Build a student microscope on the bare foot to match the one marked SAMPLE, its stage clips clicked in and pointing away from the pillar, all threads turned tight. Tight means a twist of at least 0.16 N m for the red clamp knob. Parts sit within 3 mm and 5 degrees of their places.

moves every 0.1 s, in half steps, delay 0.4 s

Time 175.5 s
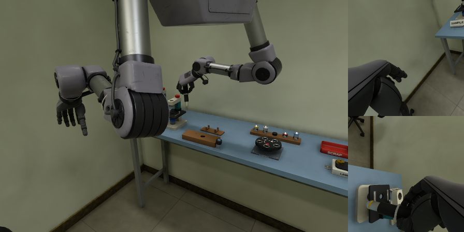C522 R511577548496578563400502491022t515529624i522565625m505566625r488543556l472540551e589536462 L410574425501600501560501420096t515512623i526395624m505394625r484394622l460398603e480534347

R470478517521452511500
R470478517519452512500
R471482519515456513500
R475486518512462513500
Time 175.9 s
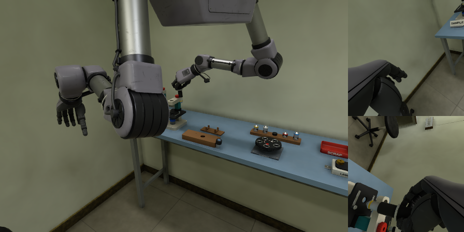C522 R503572552471567569408502460022t515529624i522565625m505566625r488543556l472540551e594533471 L410574425501600501560501420096t515512623i526395624m505394625r484394622l460398603e480534347

R480496514511468512500
R484504509508476509500
R491506505503486506500
hold
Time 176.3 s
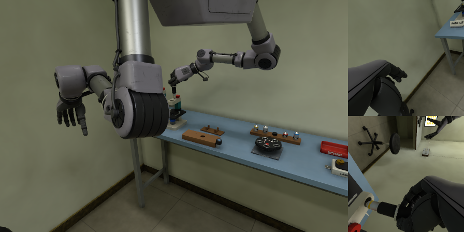C522 R496567555443553563427502432022t515529624i522565625m505566625r488543556l472540551e599527488 L410574425501600501560501420096t515512623i526395624m505394625r484394622l460398603e480534347

hold
hold
R501506501493498493500
R501514501488494487500
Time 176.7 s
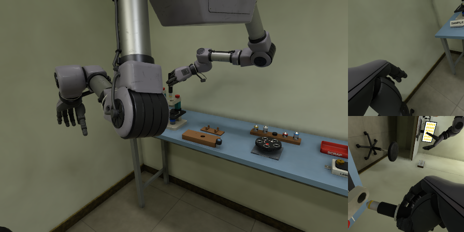C522 R492568557431547556438502422022t515529624i522565625m505566625r488543556l472540551e598525496 L410574425501600501560501420096t515512623i526395624m505394625r484394622l460398603e480534347

R501522501490494490500
R500530500496498496500
R500536500
R500534500
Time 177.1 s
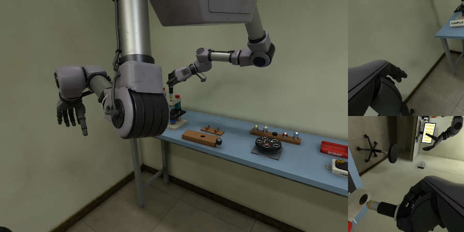C522 R493569557433553552439501421022t515529624i522565625m505566625r488543556l472540551e596526497 L410574425501600501560501420096t515512623i526395624m505394625r484394622l460398603e480534347

R501530501
R500528500
R500526500
R500520500
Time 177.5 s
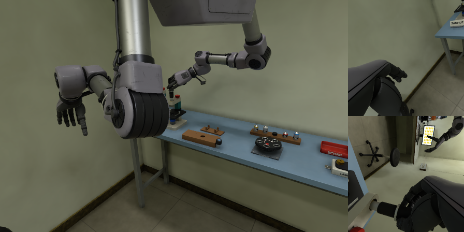C522 R493576557433555550440500420022t515529624i522565625m505566625r488543556l472540551e593528496 L410574425501600501560501420096t515512623i526395624m505394625r484394622l460398603e480534347

R501510499
hold
R501500501
hold
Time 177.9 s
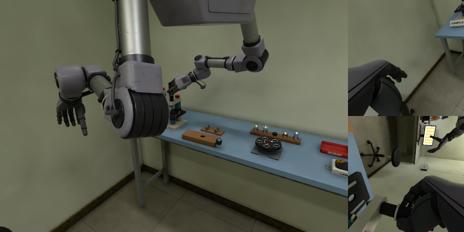C522 R493582557433555550440500420022t515529624i522565625m505566625r488543556l472540551e589531495 L410574425501600501560501420096t515512623i526395624m505394625r484394622l460398603e480534347

R501502501
R501514501
R501526501
R501528501
R501524501
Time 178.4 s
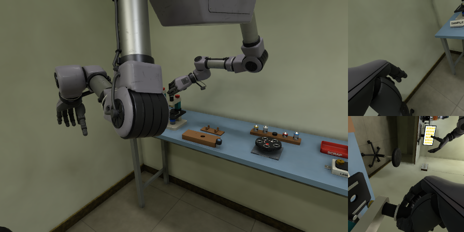C522 R493583557433555550440500420022t515529624i522566625m505566625r488543556l472540551e589531495 L410574425501600501560501420096t515512623i526395624m505394625r484394622l460398603e480534347

R501518501
R503512500
R503506500
hold
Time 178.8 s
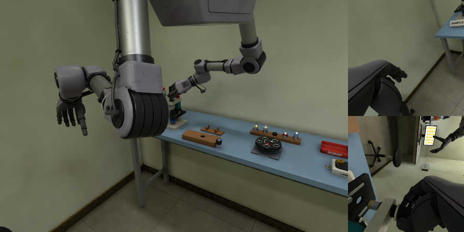C522 R493589557433555550440500420022t515529624i522566625m505566625r488543556l472540551e586532494 L410574425501600501560501420096t515512623i526395624m505394625r484394622l460398603e480534347

hold
Rt504528489i499486496m500485494
Rt501510497i500495499m500495498
Rt500499500i500501500m500501500
hold
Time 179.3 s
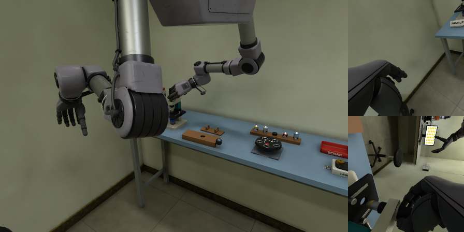C522 R493590557433555550440500420022t515529624i522566625m505566625r488543556l472540551e585533494 L410574425501600501560501420096t515512623i526395624m505394625r484394622l460398603e480534347

Rt500499500
Rt500499500i500500499m500500499
Rt500497500i500502500m500502499
Rt500493500i501506500m500506499r500499503l500499502
Rt500494500i501507500r500499505l501498505
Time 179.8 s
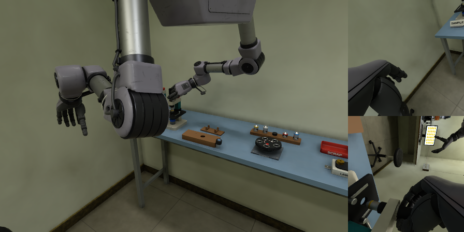C522 R493590557433555550440500420026t515527624i522568625m505568626r488543556l472540551e585533494 L410574425501600501560501420096t515512623i526395624m505394625r484394622l460398603e480534347

Rr500499505l501498506
R503500497499500499500t500499500i500501500m500500501r500499506l500498506
R518496478493500493500i500498500r500499505l500499504
R537494454489500486500m500498500r500499504
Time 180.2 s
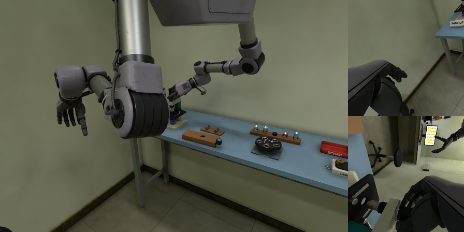C522 R493590557433555550440501420034t515523624i523572625m505572625r488542557l472540551e585533494 L410574425501600501560501420096t515512623i526395624m505394625r484394622l460398603e480534347

R553504434485500478500m500499500
R560518421481498474500r500499501l500500501
R563524416478498474500
R565526417478500474500r500500501
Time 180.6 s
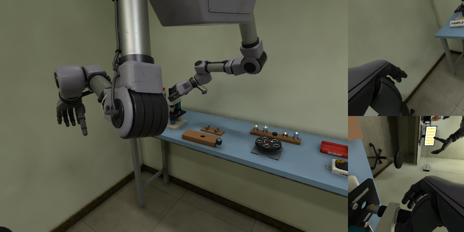C522 R496590553436559549440500420038t515520624i523574625m505574626r489541564l473537558e587532493 L410574426501600501560501420096t515512623i526395624m505394625r484394622l460398603e480534347

R565526420481500474500
R563526418480500473500
R565528417480498473500
R563528418480498473500
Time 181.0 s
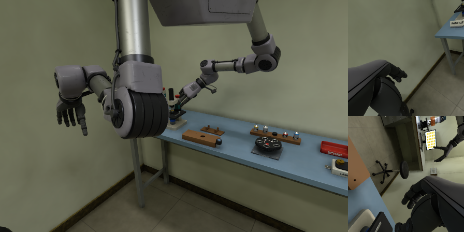C522 R512595533450579537441500420037t515521624i523573625m505573625r489540566l473537559e601528483 L410574425501600501560501420096t515512623i526395624m505394625r484394622l460398603e480534347

R565528417480500473500
R565526417480500473500t500498500i500502500m500502500
R563526418480498473500
R560528421480500473500
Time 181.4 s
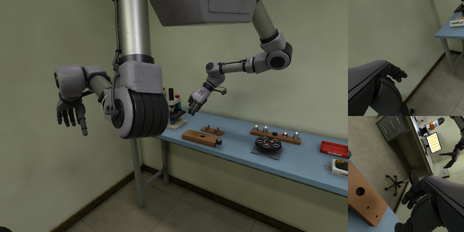C522 R525601517465590526441501419037t515520624i523573625m505573625r489540566l473537559e606525476 L410574425501600501560501420096t515512623i526395624m505394625r484394622l460398603e480534347

R557530427481500474500
R547528439485498478500
R535530456489500486500
R522532471493500490500
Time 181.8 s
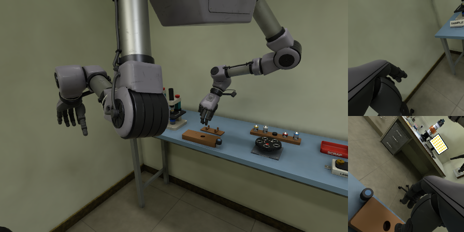C522 R540607499485598511442500419040t515519624i523575625m505575625r489540566l473537559e609523466 L410574426501600501560501420096t515512623i526395624m505394625r484394622l460398603e480534347

R513522485
R502506496499500499500
hold
hold
